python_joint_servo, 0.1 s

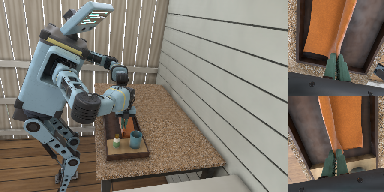R joints 88 78 -79 127 78 -83 -35, 363 -360 80, -1 -1 -100, 100 -8 -1, 5. L joints 98 -8 -90 84 75 -91 -3, 387 -131 79, 1 0 -100, -100 8 0, 5. Torso joints 438. Base. Camera 117 -1199 699, 34 84 -43, 94 -32 13
right.servo_j([1.538, 1.358, -1.387, 2.219, 1.354, -1.445, -0.619])
right.gripper.move(0.005)
left.servo_j([1.716, -0.137, -1.567, 1.474, 1.309, -1.588, -0.047])
left.gripper.move(0.005)
torso.move(0.438)
base.move(0.000, 0.000, 0.000)

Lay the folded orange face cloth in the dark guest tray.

right.servo_j([1.481, 1.390, -1.416, 2.269, 1.294, -1.388, -0.588])
left.servo_j([1.674, -0.134, -1.601, 1.523, 1.273, -1.570, 0.005])
left.gripper.move(0.004)
